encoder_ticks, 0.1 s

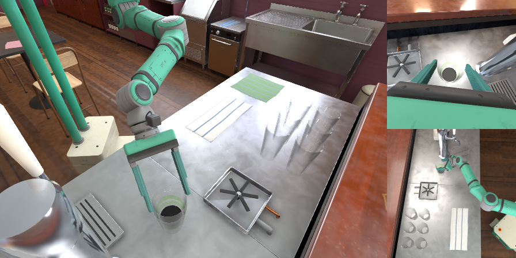R joints 51 94 100 60 120 54 121, 276 -916 151, 29 -66 -70, -92 -40 0, 91. Camera 312 -1194 641, 6 74 -67, 100 -7 2
2634,3113,3183,2736,3418,2665,3422,91

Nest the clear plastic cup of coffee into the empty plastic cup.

2636,3110,3182,2729,3408,2663,3435,88
